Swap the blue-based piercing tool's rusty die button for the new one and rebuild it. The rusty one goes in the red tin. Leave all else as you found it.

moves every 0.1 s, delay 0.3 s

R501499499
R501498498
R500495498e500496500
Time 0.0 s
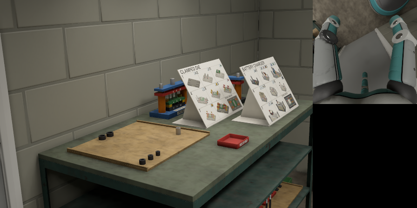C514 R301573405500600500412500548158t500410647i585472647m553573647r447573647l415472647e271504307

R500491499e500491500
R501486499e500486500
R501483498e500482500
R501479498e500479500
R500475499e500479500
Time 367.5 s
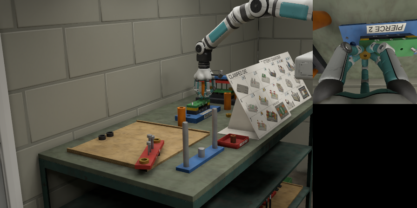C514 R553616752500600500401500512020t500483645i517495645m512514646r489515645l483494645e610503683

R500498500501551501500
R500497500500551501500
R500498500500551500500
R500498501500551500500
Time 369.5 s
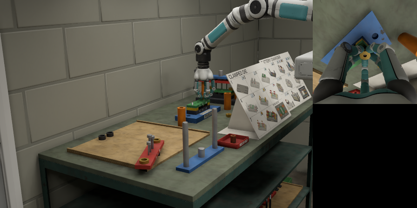C514 R553616752501600500579500439020t500483645i517495645m511515646r489515645l483494645e610505683

Rm481485486
R501498498t500514492l518510488
R501497498
Rt500515491i480503487m480484484r513484488l519510487
Rt500517490i477504485m479482482r515482486l522511485
Rt500519488i474505482m477479479r517479483l525512482
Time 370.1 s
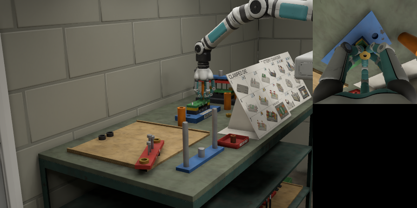C514 R553616752501600500579500439021t500483645i517495645m511515646r489516645l482494645e610504683

Rm478478479
R501497498500499501500t500509495i487503493m488489492r508489493l513506493
R501497498500497501500t500499500i500500501m500500501r500500501l500500501
R501497498500496500500i501500500m500501500r500501500l499500500
R501498499500495500500
R501499499500492500500t500500499i500500499m500501499r500501499l499501499
R501499499500488500500t500499499i500499499m500501499r499501499
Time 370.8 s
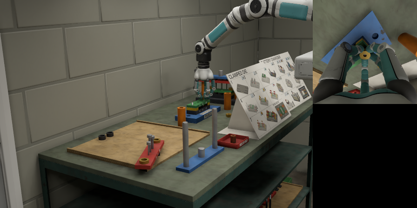C514 R553616752500600500580500440022t500482646i518495646m512515647r488516646l482493646e610504683

R501499499500475500500t500495500i504498500m503504500r497504500l495500500
R501499499500459500500t500493501i505497500r497505501l494499500
R501499499500450500500t500495501i505497500l496499500
R501499499500447499500i502499501m501502500r499502501l498499501
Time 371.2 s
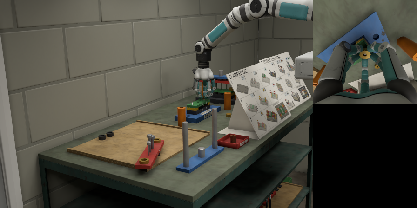C514 R553616752500600500587500451026t500480645i520495646m513517646r488517645l480493646e610504683

R501499499500446500500i501500501
R501499499500447500500
R501499500501447500500
R501499500500446500500
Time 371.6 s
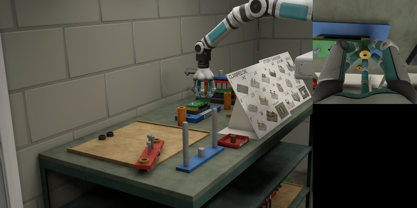C514 R553616752501600500598499518036t500474646i525492646m515521647r485521646l475492646e610504683

R501499499500447500500
R501499499500449500500
R501498499500449500500
R501498500500449500500
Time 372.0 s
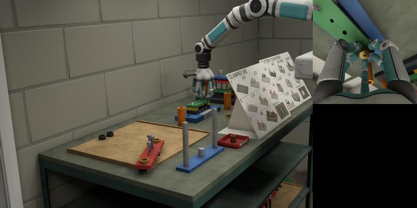C514 R553616752500600501555499584037t500474646i525492647m516521646r485522646l475492647e610504682

R501499500500449500500
R501499499500449500500
R501499499501449500500
R501499499501450500500
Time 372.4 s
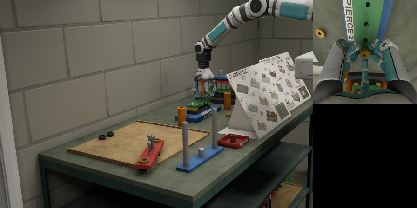C514 R553616752500600501481499598037t500474646i525492647m516521646r485522646l475492647e610503682

R501499499500450500500
R501499500500449499500
R501499500500449499500
R501499499500449500500
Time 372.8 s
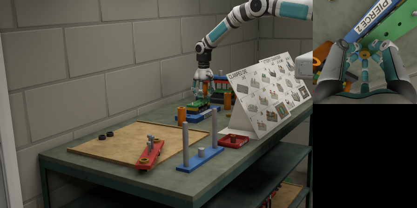C514 R553616752499600501418499557037t500474646i525492647m516521646r485522646l475492647e610503682

R501499499500449500500
R501498499500449500500
R501499499500449500500
R501499500500449500500
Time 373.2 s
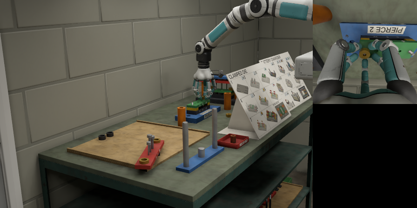C514 R553616752499600500401500484037t500474646i525492647m516521646r485522646l475492647e610503683

R501499500501449500500
R501499499501449500500
R501499499500448500500
R501499499500447500500
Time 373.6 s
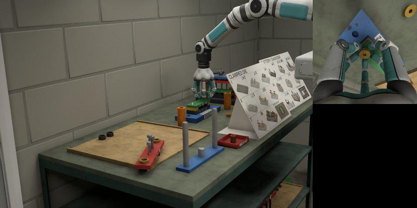C514 R553616752500600500440499420037t500474646i525492647m516521646r485522646l475492647e610504683

R501499500500448500500
R501499499500464500500
R501499499500486500500
hold
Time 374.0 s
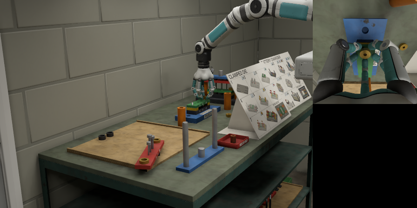C514 R553616752500600500514500401037t500474646i525492647m516521646r485522646l475492647e610504683

hold
hold
hold
hold
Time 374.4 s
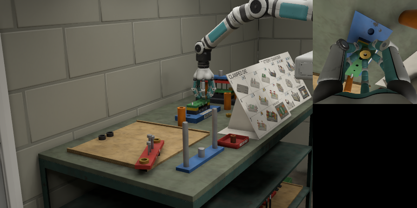C514 R553616752500600500545500411037t500474646i525492647m516521646r485522646l475492647e610504683

R502499500
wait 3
R501499499500502500500t500502500i497501500m499498500r501498500l503501500
R501499499500504500500t500504500i495502500m497496500r502496500l505502500
R501499499500504500500t500504500i495502500r503496500l505502500
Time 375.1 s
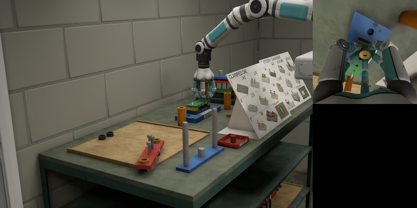C514 R553616752500600500544500410037t500474646i525492647m516521646r485522646l475492647e610504683

R501499500500505500500t500504500i495502500m497496500r503496500l505502500
R501499500500509500500t500504500i496501500m497496500r503496500l504501500
R501499499500516500500t500502499i495501498m498497498r502497498l505501498
R501499499500532500500t500508496i486504492m492489493r508489493l514504492
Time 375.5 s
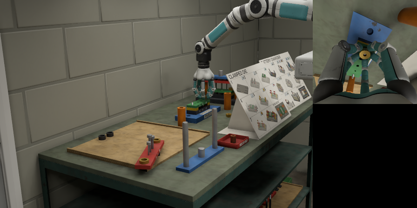C514 R553616752500600499540499408029t500478646i521494647m513518647r487518647l479493647e610504683

R501500499500546501500t500516490i476508483m486481484r514480484l525507483
R501499500500552501500t500520487i470511478m482477480r517476480l530509478
R501498500500553500500l529508479
R500498499500552500500i472510479r516478481l529507479
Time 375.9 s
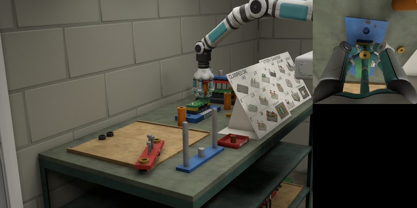C514 R553616752500600499504499400022t500481645i518493646m512515645r489515645l482495646e610504683

R500498499500551500500t500518489l529506479
R500498499500551500500m483479482r516478482l529506480
R501498499500551500500
R501498500500551501500
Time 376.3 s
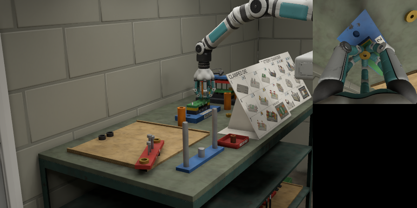C514 R553616752499600500432500427020t500482645i518494646m511514645r489514645l482496645e610504683

R501498500500551501500
R500498499500551500500
R500498499500551500500m482479482r517479482l529505480
R500498500500551500500
